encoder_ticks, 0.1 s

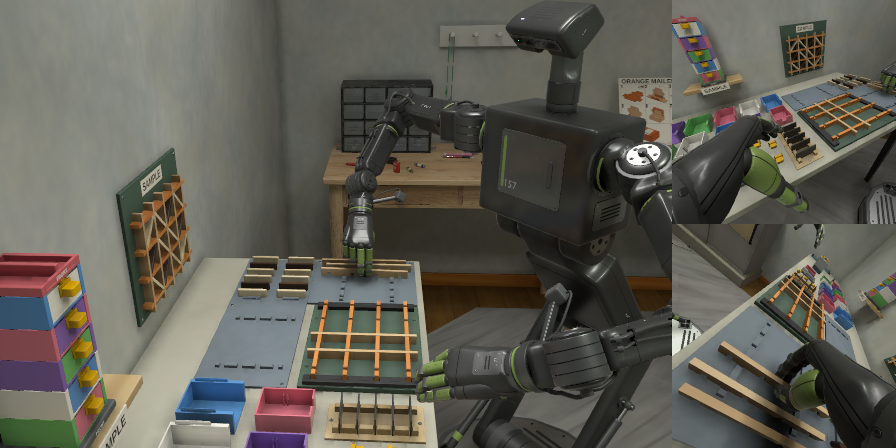R joints 86 100 -121 125 100 -26 -47, 290 -325 22, 4 3 -100, 60 79 5, 3, tips 15 38 124, 23 55 125, 6 55 125, -9 35 63, -21 40 54. L joints 58 51 -48 65 117 -76 -35, 534 270 146, -26 -46 -85, -70 70 -16, 96, tips 15 12 123, 21 -106 124, 4 -106 125, -13 -107 122, -28 -104 102. Torso joints 417. Base. Camera 1103 815 731, -50 -78 -38, -84 54 -2
3023,3181,667,3466,3186,1748,1517,3,15,38,124,23,55,125,6,55,125,-9,35,63,-21,40,54,2709,2624,1497,2789,3380,1181,1654,96,15,12,123,21,-106,124,4,-106,125,-13,-107,122,-28,-104,102,417,0,0,2048

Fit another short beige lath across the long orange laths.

3062,3208,672,3486,3179,1702,1535,0,17,58,115,21,44,121,5,46,120,-9,35,63,-21,40,54,2710,2625,1498,2791,3380,1181,1656,96,15,12,123,21,-106,124,4,-106,125,-13,-107,122,-28,-104,102,416,0,0,2048
